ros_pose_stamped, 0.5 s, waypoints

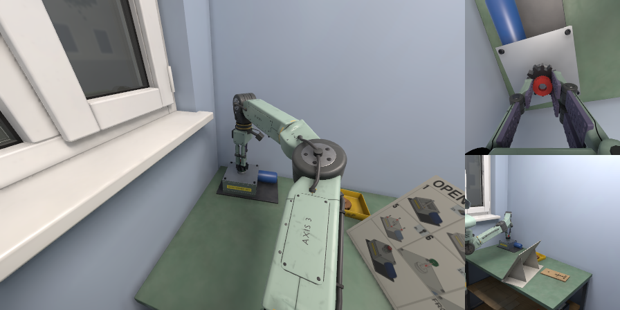R 832 165 153, 0 0 -100, -98 18 0, 28. Base. Camera 242 27 537, 82 26 -51, 30 -95 0
pose: {position: {x: 0.8319, y: 0.1654, z: 0.1532}, orientation: {x: 0.640, y: -0.768, z: 0.000, w: 0.001}}
gripper: {position: 0.0278}
base: {forward: 0.0000, left: 0.0000, turn_left: 0.000}

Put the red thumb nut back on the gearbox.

pose: {position: {x: 0.8319, y: 0.1654, z: 0.1522}, orientation: {x: 0.502, y: -0.865, z: 0.000, w: 0.001}}
gripper: {position: 0.0380}
base: {forward: -0.0001, left: -0.0002, turn_left: 0.000}
